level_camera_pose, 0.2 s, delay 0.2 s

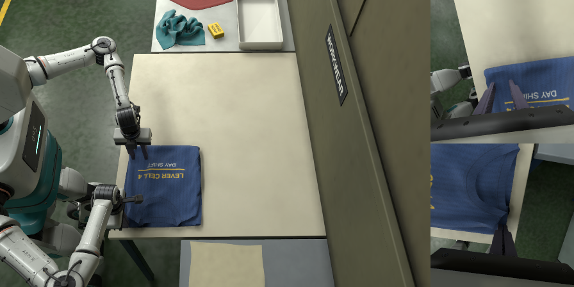R -323 1294 452, 0 100 0, 1 0 -100, 2. L -297 1282 725, 0 100 0, 100 0 1, 39. Base. Camera 1310, 0 85 52, 100 0 0
R419823363500600500501500400002 L426821431500600500600500501039 B500500500

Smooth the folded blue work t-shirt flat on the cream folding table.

R419824363500600500501500400006 L426821434500600500600500500039
